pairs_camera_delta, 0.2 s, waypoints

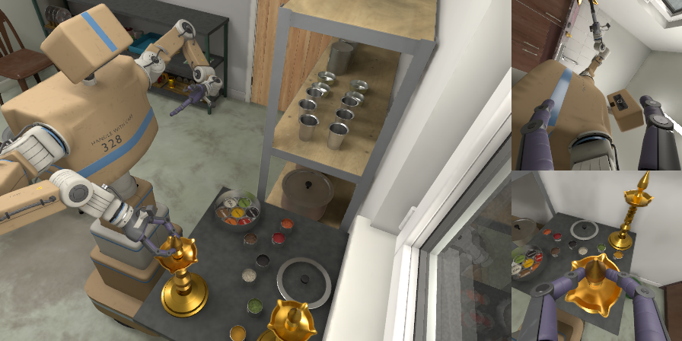R -227 202 907, 68 55 48, -8 70 -71, 26, tips 0 -24 145, 0 19 145. L -280 -262 1243, -40 45 -80, 59 -53 -60, 126, tips 0 75 146, 0 -74 147. Base. Camera 1119, 7 -71 -70

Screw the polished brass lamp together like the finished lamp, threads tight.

R: position x=-1 y=+1 z=+2 rotation rx=+0.2 ry=-0.4 rz=+6.1 grip=-15 thumb thumb_x=+0 thumb_y=+16 thumb_z=-6 index index_x=+0 index_y=-25 index_z=-11 | L: position x=+0 y=+0 z=+0 rotation rx=+0.0 ry=-0.1 rz=+0.0 | base forward=+0 left=+0 turn_left=+0.0
